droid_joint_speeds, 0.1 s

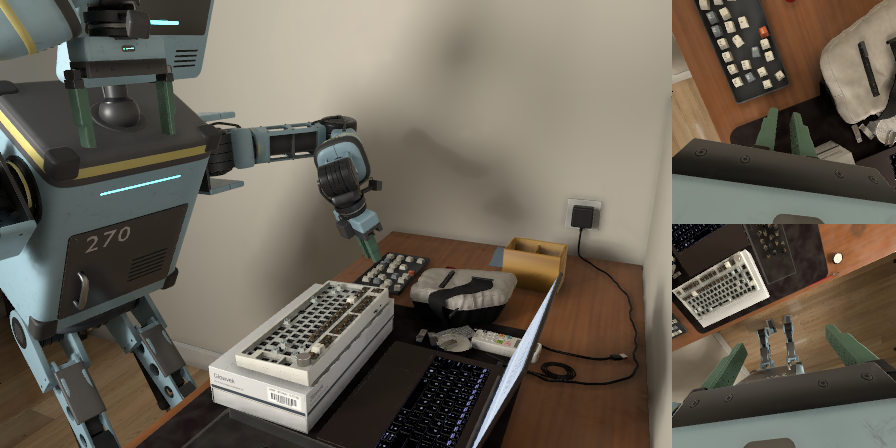R joints 157 32 -78 95 -53 115 -105, 400 -149 1216, 1 0 -100, 0 -100 0, 110. L joints 124 71 -101 129 -113 98 125, 428 391 870, 15 38 -91, 92 -38 -1, 19. Torso joints 361. Base. Camera 1073 -561 1319, -59 75 -31, 79 61 -2

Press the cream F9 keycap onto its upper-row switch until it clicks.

[0.00, 0.00, 0.00, 0.00, 0.00, 0.00, 0.00, 0.00, -0.23, 0.55, -0.03, -0.13, -0.22, -0.10, 0.08, 0.83, 0.000, 0.000, 0.000, 0.00]
